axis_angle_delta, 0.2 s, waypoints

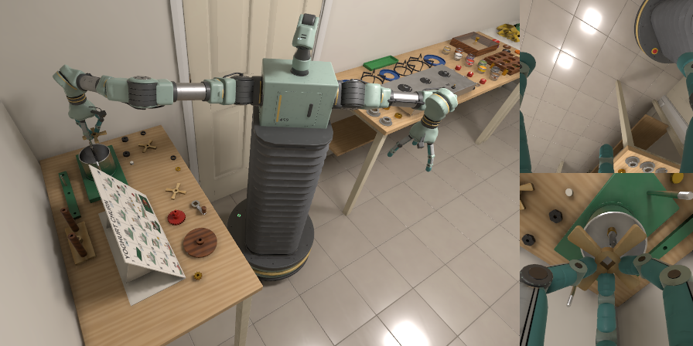R 124 -796 233, 0 1 -100, 66 -75 -1, 15, tips 0 -19 146, 19 12 146, -4 2 145. L 241 441 286, 1 0 -100, 0 -100 0, 142, tips 0 82 147, 71 -41 147, -71 -41 147. Base. Camera 1122 -224 1113, -68 7 -73, 3 100 7

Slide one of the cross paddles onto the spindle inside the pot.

right position: 0.4 -3.2 0.2; rotation: -0.23 -0.15 0.96 1.9; gripper: 0.0; thumb: 0.0 1.1 -0.5; index: -1.6 -0.9 -0.8; middle: 1.2 -0.7 -0.8
left position: 0.0 0.0 0.0
base: 0.0 0.0 0.0
